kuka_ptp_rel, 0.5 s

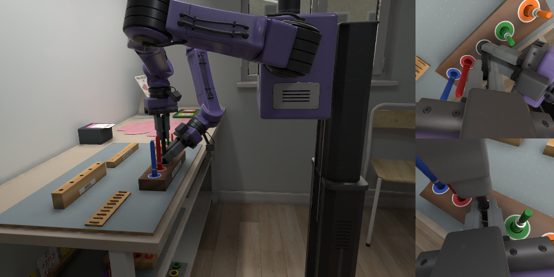R joints 117 -2 26 128 -25 68 -47, 421 0 868, 64 51 -57, 62 -79 0, 14. L joints 105 19 68 103 -55 -84 51, 428 5 941, 0 0 -100, -80 -60 0, 12. Torso joints 776. Base. Camera 158 915 1183, 13 -96 -26, -99 -13 -3

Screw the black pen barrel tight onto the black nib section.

R: PTP_REL {A1 -0.23, A2 -0.07, A3 -0.08, A4 -0.15, A5 -0.13, A6 0.11, A7 0.00}
R: GRIP(0.3)
L: PTP_REL {A1 -8.58, A2 2.42, A3 8.35, A4 0.22, A5 -3.58, A6 -8.97, A7 -52.40}
L: GRIP(6.5)
SET_torso({t1 1.2})
